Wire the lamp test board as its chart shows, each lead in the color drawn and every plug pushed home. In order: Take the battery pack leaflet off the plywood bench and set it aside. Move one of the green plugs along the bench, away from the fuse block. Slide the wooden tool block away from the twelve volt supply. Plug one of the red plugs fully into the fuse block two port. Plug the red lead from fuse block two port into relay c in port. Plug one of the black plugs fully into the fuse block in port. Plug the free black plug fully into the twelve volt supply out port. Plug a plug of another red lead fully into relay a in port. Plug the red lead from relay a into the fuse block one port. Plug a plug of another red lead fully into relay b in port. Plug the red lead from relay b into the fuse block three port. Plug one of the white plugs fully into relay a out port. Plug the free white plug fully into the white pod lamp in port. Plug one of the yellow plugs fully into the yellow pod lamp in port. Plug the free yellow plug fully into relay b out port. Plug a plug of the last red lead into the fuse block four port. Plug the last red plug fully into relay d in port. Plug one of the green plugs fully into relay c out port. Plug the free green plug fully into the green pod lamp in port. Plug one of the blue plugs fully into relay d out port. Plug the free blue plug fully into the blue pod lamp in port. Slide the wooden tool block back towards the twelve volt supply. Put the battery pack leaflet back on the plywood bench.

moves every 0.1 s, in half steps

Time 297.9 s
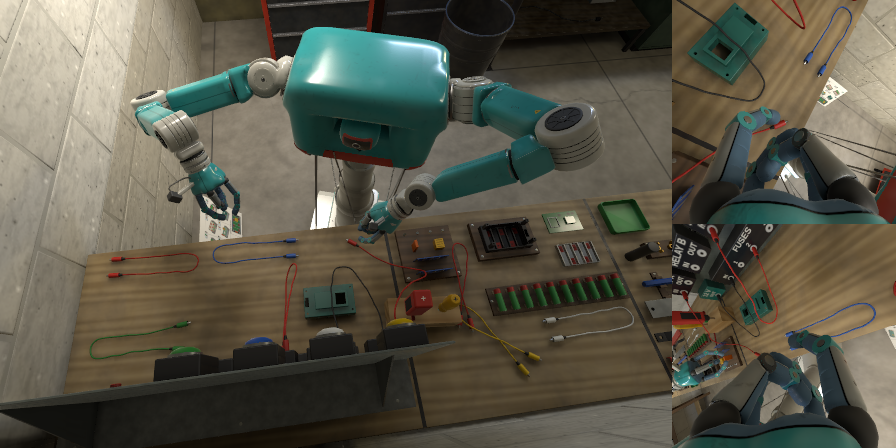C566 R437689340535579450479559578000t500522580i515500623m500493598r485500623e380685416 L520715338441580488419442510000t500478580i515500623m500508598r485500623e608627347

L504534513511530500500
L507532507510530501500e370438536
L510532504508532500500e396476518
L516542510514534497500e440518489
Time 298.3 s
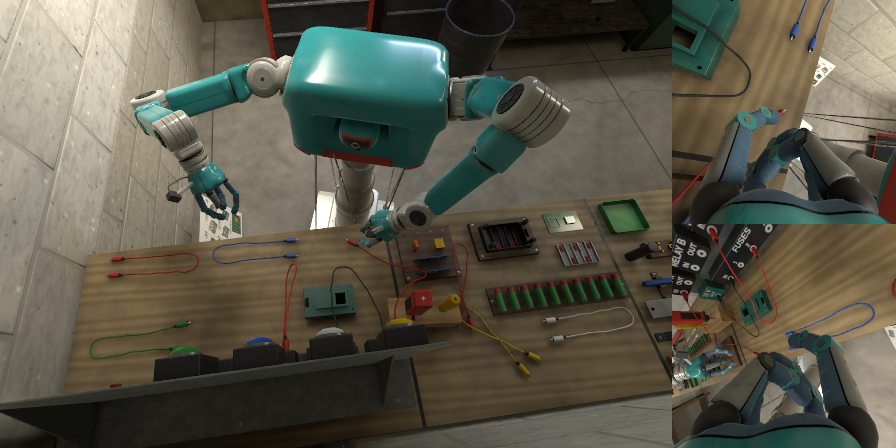C566 R437689341535579450479559578000t500522580i515500623m500492598r485500623e380685416 L522723340441580508423441524000t500478580i515500623m500508598r485500623e587617352

L516550510514536497500e471544469
L510558510511530497500e491560458
L500570508507518499500e498572451
L497566506503508500500
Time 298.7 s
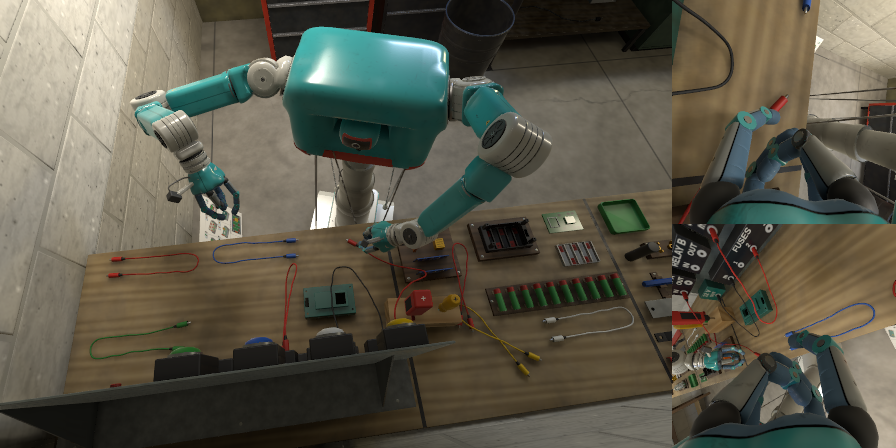C566 R437689340535579450479559578000t500522580i515500623m500493598r485500623e380685416 L523737341445580524427440533000t500478580i515500623m500508598r485500623e583629344

L497546503
L497526503
L497510503
hold
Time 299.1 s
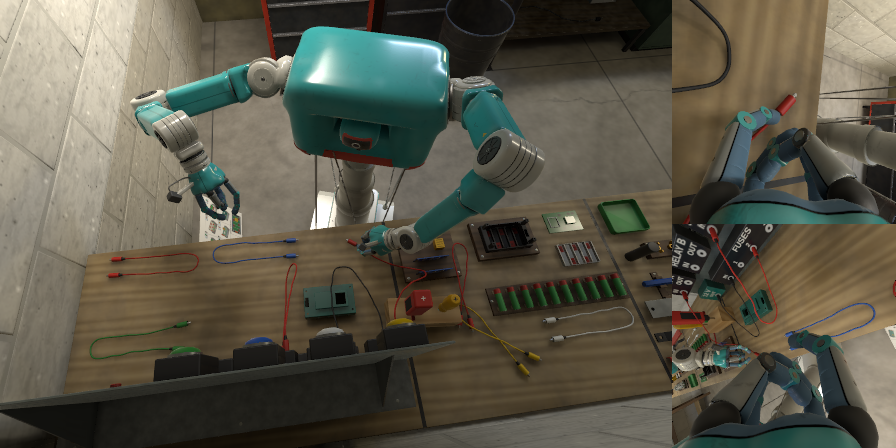C566 R437689340535579450479559578000t500522580i515500623m500493598r485500623e380685416 L523743342445580525427440534000t500478580i515500623m500508598r485500623e583636341

L501498501
L501498501
hold
hold
hold
